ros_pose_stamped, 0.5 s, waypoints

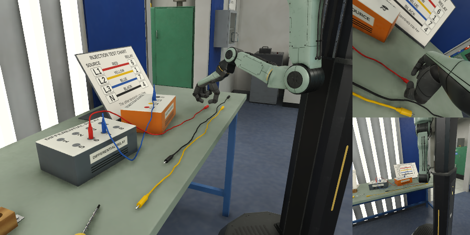R 292 -309 24, -3 -4 -100, 80 -60 0, 11, tips 22 35 129, 23 77 131, 8 53 90, -13 48 80. Base. Camera 584 905 400, -11 -93 -34, -99 12 0
pose: {position: {x: 0.2918, y: -0.3085, z: 0.0245}, orientation: {x: 0.895, y: 0.446, z: -0.024, w: 0.009}}
gripper: {position: 0.0106}
thumb: {thumb_x: 0.0223, thumb_y: 0.0353, thumb_z: 0.1288}
index: {index_x: 0.0233, index_y: 0.0774, index_z: 0.1306}
middle: {middle_x: 0.0083, middle_y: 0.0527, middle_z: 0.0897}
ring: {ring_x: -0.0134, ring_y: 0.0482, ring_z: 0.0799}
base: {forward: 0.0000, left: 0.0000, turn_left: 0.000}

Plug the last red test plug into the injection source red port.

pose: {position: {x: 0.2945, y: -0.3039, z: -0.0055}, orientation: {x: 0.895, y: 0.446, z: -0.023, w: 0.010}}
gripper: {position: 0.0107}
thumb: {thumb_x: 0.0224, thumb_y: 0.0348, thumb_z: 0.1289}
index: {index_x: 0.0230, index_y: 0.0771, index_z: 0.1305}
middle: {middle_x: 0.0083, middle_y: 0.0526, middle_z: 0.0890}
ring: {ring_x: -0.0134, ring_y: 0.0487, ring_z: 0.0796}
